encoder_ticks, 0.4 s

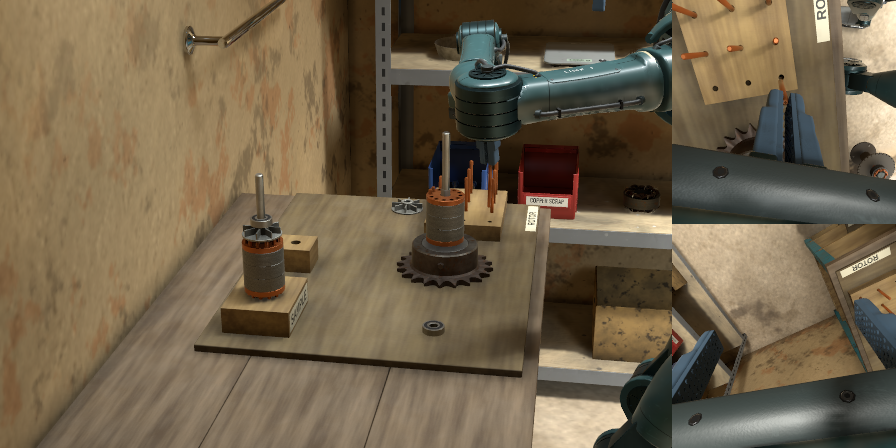R joints 148 54 -108 124 -47 97 -113, 290 -202 1194, 0 0 -100, 0 100 0, 110. L joints 85 43 -85 115 -87 81 -26, 397 101 980, -3 -23 -97, -99 13 0, 4. Torso joints 412. Base. Camera -180 1789 1579, 42 -82 -38, -89 -45 -2
3730,2662,815,3455,1518,3154,762,110,3011,2538,1085,3356,1056,2973,1754,4,412,0,0,2048

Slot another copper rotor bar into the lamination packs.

3730,2661,815,3455,1518,3153,762,110,3100,2536,1159,3256,1171,3088,1681,0,412,0,0,2048
